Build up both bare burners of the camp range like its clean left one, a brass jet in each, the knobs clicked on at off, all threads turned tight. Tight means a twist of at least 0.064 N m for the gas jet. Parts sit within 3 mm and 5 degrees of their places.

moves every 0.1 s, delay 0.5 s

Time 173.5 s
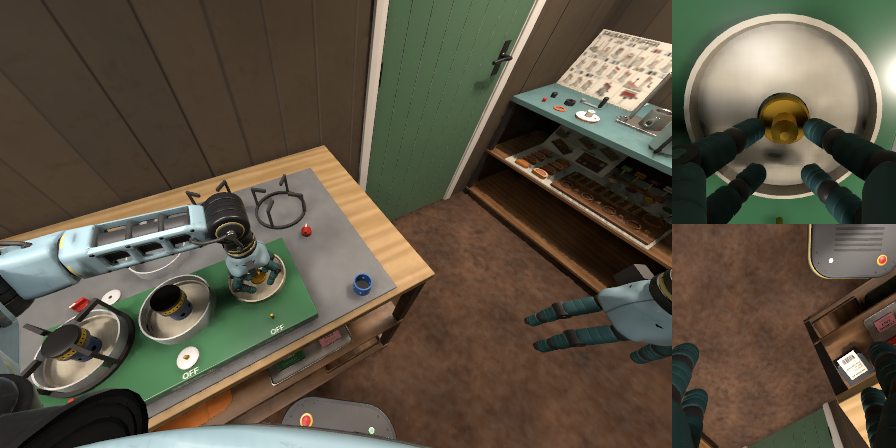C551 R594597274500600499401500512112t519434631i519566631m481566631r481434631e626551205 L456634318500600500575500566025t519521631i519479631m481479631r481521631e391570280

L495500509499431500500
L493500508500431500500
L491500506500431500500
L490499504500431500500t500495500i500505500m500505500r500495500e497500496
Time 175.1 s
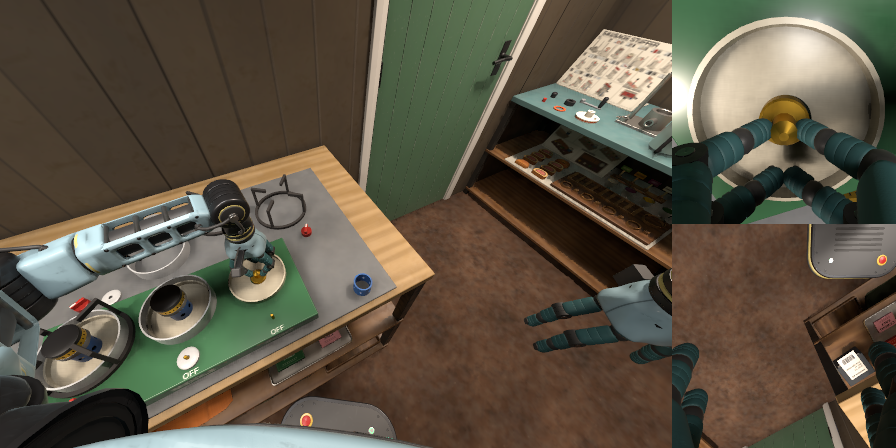C551 R594597274500600499401500512112t519434631i519566631m481566631r481434631e626551205 L454635326501600500401501512013t519514630i519485630m481494627r481506627e393574281

L502499488500569500500
L499499488500569500500t500495499m500499500r500501500
L497500488500569499500t500496499i500505499m500498501r500502501
L495500489500569499500t500497499i500503499m500496501r500503501
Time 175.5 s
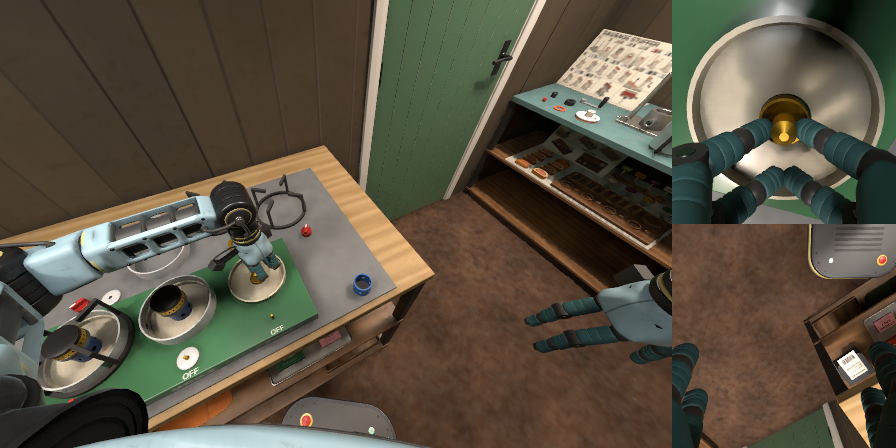C551 R594597274500600499401500512112t519434631i519566631m481566631r481434631e625551205 L457634324500600500443500582013t519515631i519485631m481493628r481507628e393574282

L493500490500569499500t500498499m500496501r500504501
L491500492501569500500i500502499m500496501r500504501
L490500494501569500500m500497501
L489500496501569500500t499497499i500504499m500499500r500501500
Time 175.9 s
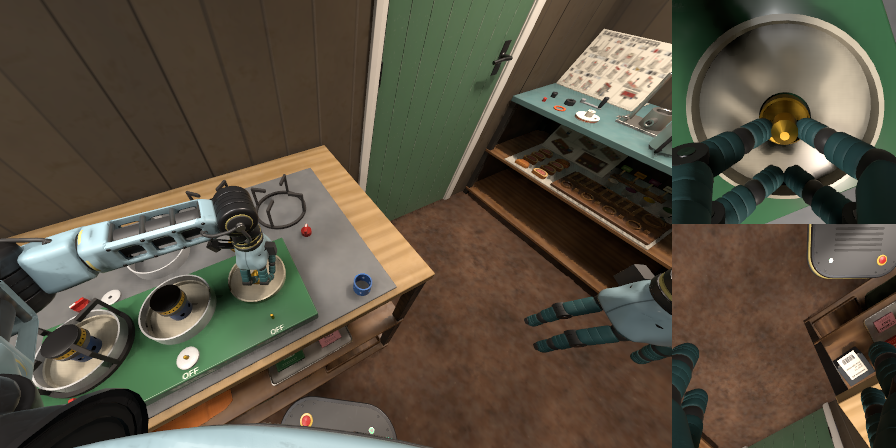C551 R594597274500600499401500512112t519434631i519566631m481566631r481434631e625551205 L458634320500600500525500597014t519515631i519485631m481492629r481508629e392571281

L488500498500569500500t499495498i500507497m500504498r500496498
L488500501500569500500t500494498i500510497m500506498r500494498e495491496
L489500503500569500500t500493498m500507498r500493498e496490498
L490500505500569500500t500493497i500511496m500506498r500494498
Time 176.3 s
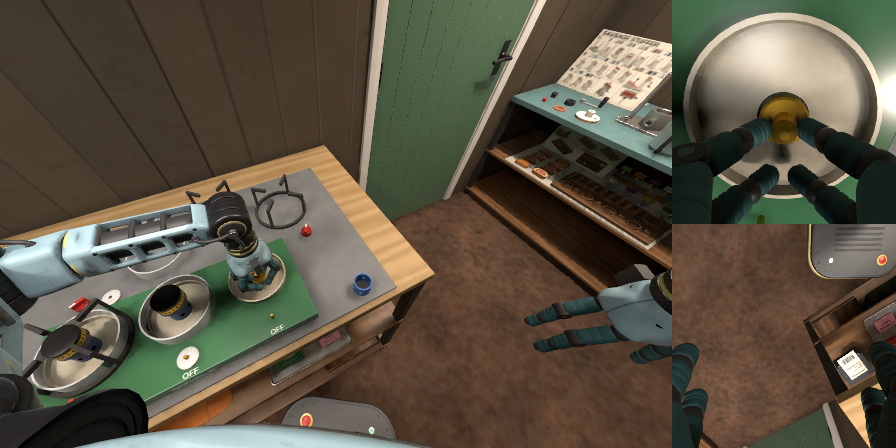C551 R594597274500600499401500512112t519434631i519566631m481566631r481434631e626551205 L455634317500600500594500535015t519515631i519484631m481488630r481512630e389569279

L492499507500569500500t500493498i500510496m500503499r500497499
L494499509500569500500t500495498i500508497m500499500r500501500
L496500509500569500500t500497499i500506498m500498501r500502501
L498500510501569499500i500505498m500497501r500503501
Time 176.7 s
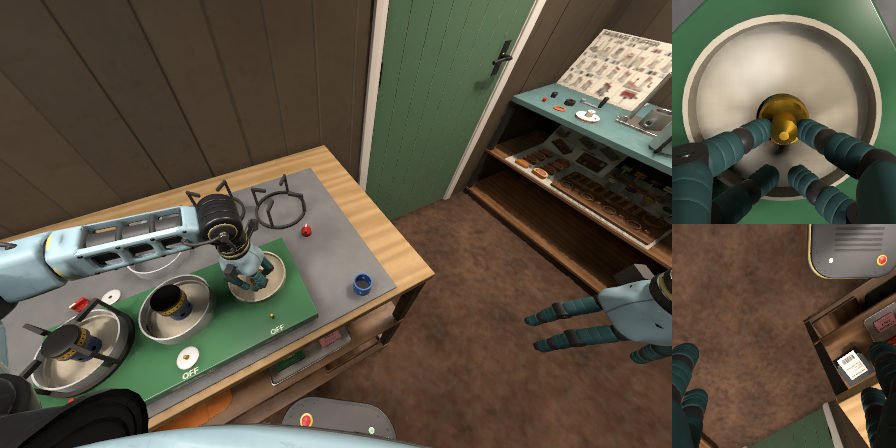C551 R594597274500600499401500512112t519434631i519566631m481566631r481434631e626551205 L451635317500600500592500462013t519515631i519485631m481491629r481509629e387566277

L501500510501569499500t500498499m500497501r500503501
L503500509501565500500i500505499
L503499506500545500500t500497499i500506498m500499500r500501500
L501499502500523500500t500495498i500509497m500503499r500497499
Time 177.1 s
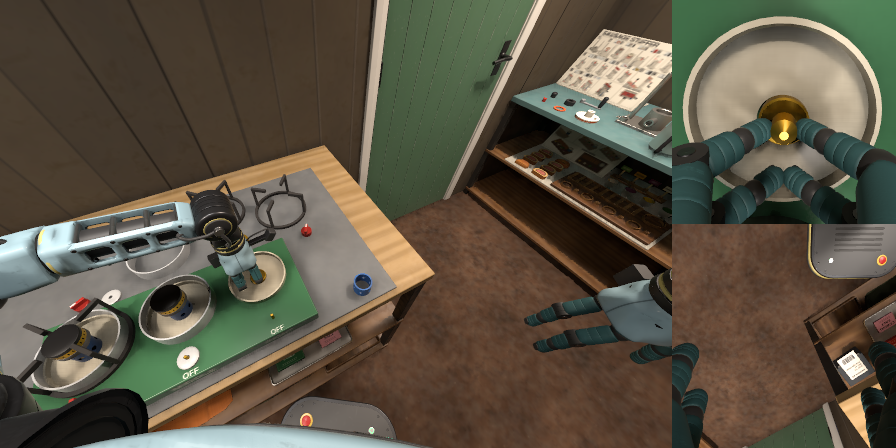C551 R594597274500600499401500512112t519434631i519566631m481566631r481434631e626551205 L449635320500600499532499405013t519514631i519485631m481492628r481507628e387564278

Lt500493498i500511496m500505498r500495498
Lm500506498r500495498
Li500511496
Lt500496498i500508497m500502499r500498499
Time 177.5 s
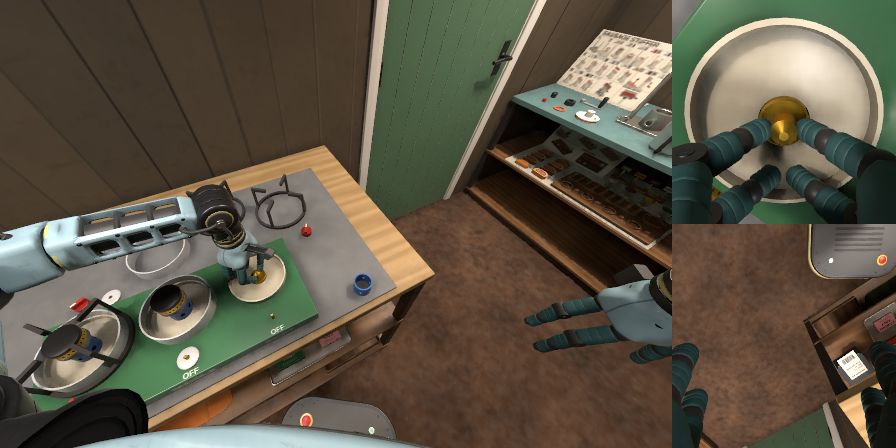C551 R594597274500600499401500512112t519434631i519566631m481566631r481434631e626551205 L449635324501600500453500412014t519515631i519485631m481490629r481510629e388565280

Lt500499499i500503499m500499500r500499500
L500500498500496500500t500501500i500499500m500498500r500501500
L499500495500476500500t500503500i500497500m500496500r500504500
L497500492500454500500t500505500i500495500m500495500r500506500
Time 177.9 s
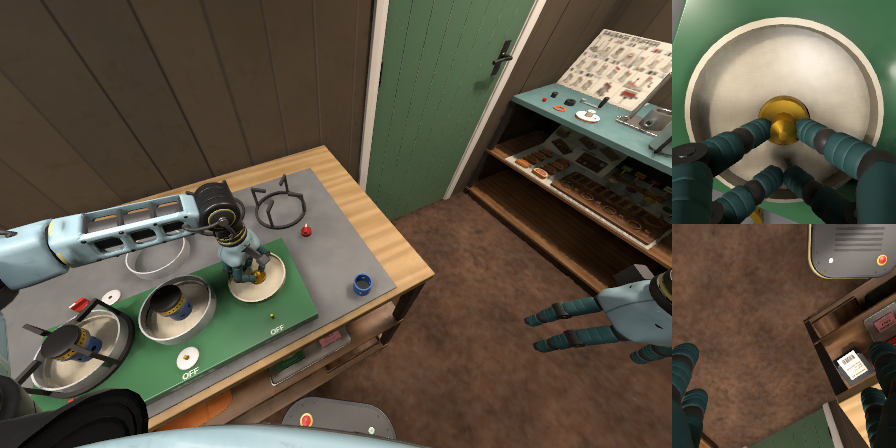C551 R594597274500600499401500512112t519434631i519566631m481566631r481434631e626551205 L449635324501600500443500418013t519514631i519485631m481493628r481507628e388565280

L497500490500438500500
L498499489500433500500m500494501r500506501e496497495
L501499489500431500500m500493502r500507502e498499497
L504499489499431500500m500493502r500507502e499501498
L506500490499431500500t500501501e500504499
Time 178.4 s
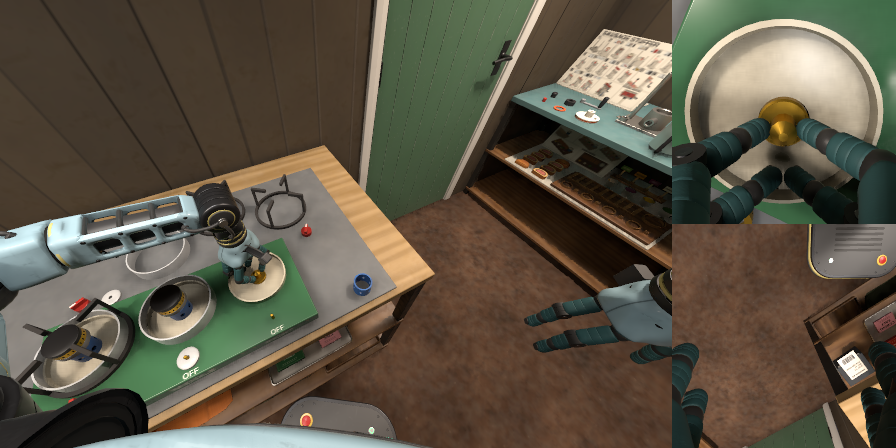C551 R594597274500600499401500512112t519434631i519566631m481566631r481434631e626551205 L449635323501600500474500403021t519518630i519481631m481489628r481511628e388565279

L507500491499431500500m500496501r500504501e502504501
L509500493500431500500
L510499495500431500500
L511500497500431500500
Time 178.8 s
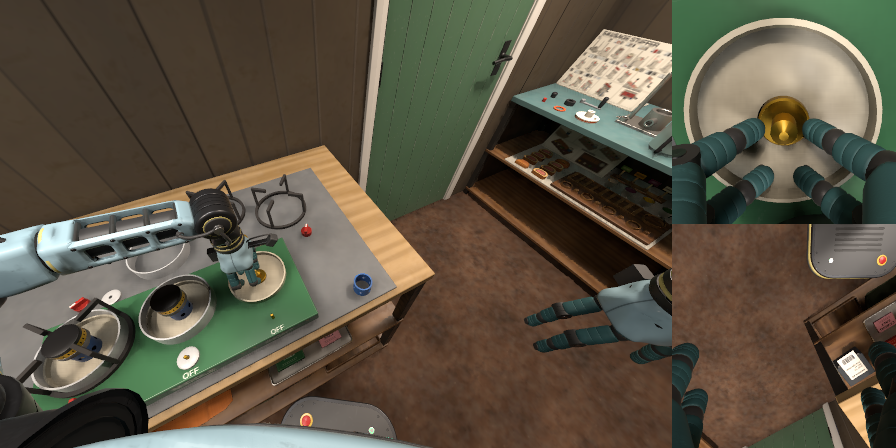C551 R594597274500600499401500512112t519434631i519566631m481566631r481434631e626551205 L449634320500600500546500411025t519520630i519479631m481483630r481517630e387565277

L510499500500431500500
L510500502499431500500
L509500504499431500500
L508500506500431500500
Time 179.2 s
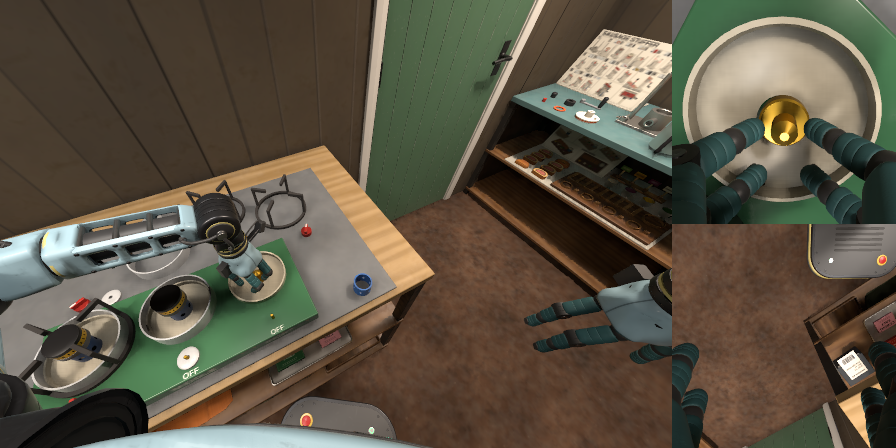C551 R594597274500600499401500512112t519434631i519566631m481566631r481434631e626551205 L452635317501600500597499477026t519521631i519479631m481479631r481520630e388567278

L506499508500431500500e507505507
L504499509500431500500
L502500510500431500500
L500500510500431500500
